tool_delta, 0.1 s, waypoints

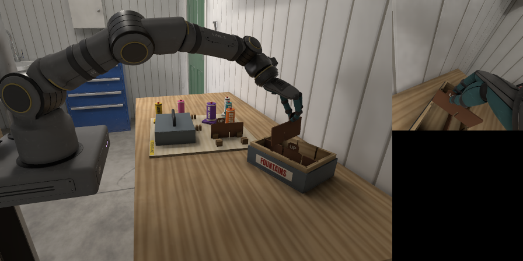R 263 217 618, 32 94 12, 51 -7 -86, 0, tips 12 35 105, 18 46 105, 3 47 106. Base. Camera 370, 0 39 92, 100 1 0

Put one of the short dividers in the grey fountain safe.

R502509502501501498501t501508498i500495498m500497499 B500499500
